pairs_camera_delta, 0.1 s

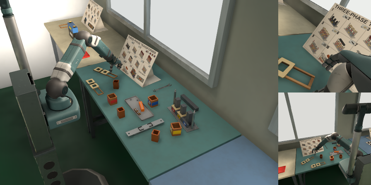R -197 -186 2053, -19 68 71, 67 -44 60, 70, tips 15 5 124, 24 89 125, 7 89 126. Base. Camera 1994, -1 -81 -59

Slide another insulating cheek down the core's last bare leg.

position x=-48 y=-16 z=+43 rotation rx=+1.5 ry=-3.0 rz=-1.0 grip=+1 thumb thumb_x=+0 thumb_y=+0 thumb_z=+0 index index_x=+0 index_y=+0 index_z=+0 middle middle_x=+0 middle_y=+0 middle_z=+0 | base forward=+0 left=+0 turn_left=+0.0
